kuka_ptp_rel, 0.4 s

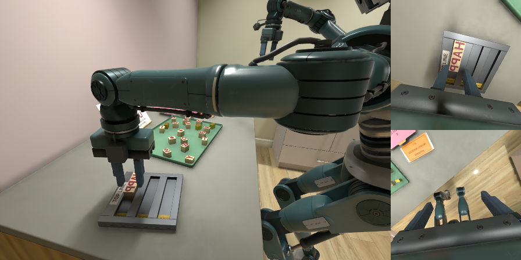R joints 127 37 -99 104 -59 97 -114, 394 -135 277, 0 0 -100, 0 -100 0, 110. L joints 105 86 -111 74 -88 85 -65, 373 623 53, -1 0 -100, -79 -61 1, 33. Torso joints 333. Base. Camera 60 784 338, 57 -70 -43, -77 -64 3

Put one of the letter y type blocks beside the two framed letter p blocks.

R: PTP_REL {A1 -0.02, A2 -0.07, A3 -0.01, A4 -0.07, A5 -0.01, A6 0.01, A7 -0.01}
L: PTP_REL {A1 1.17, A2 3.79, A3 4.58, A4 18.88, A5 -2.65, A6 5.06, A7 6.68}
